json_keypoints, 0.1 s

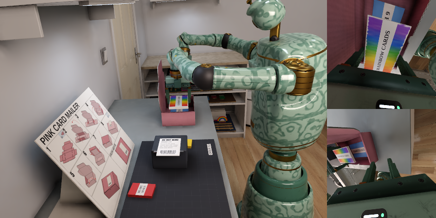R 476 -316 151, 8 46 -89, -1 -89 -46, 34. L 499 -31 103, 0 0 -100, -100 1 0, 88. Base. Camera 463 1157 546, 9 -92 -37, -100 -7 -7
{"right": {"points": [466.3, -370.9, 257.5, 476.3, -291.8, 163.8, 475.9, -340.0, 138.8]}, "left": {"points": [499.0, -31.5, 223.5, 444.9, -30.3, 103.4, 553.3, -31.8, 103.5]}, "base": [0.0, 0.0, 0.000]}

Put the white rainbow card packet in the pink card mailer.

{"right": {"points": [465.9, -370.4, 257.7, 476.0, -291.2, 164.1, 475.6, -339.4, 139.1]}, "left": {"points": [499.0, -69.7, 219.9, 447.9, -69.6, 99.5, 551.8, -70.8, 100.3]}}
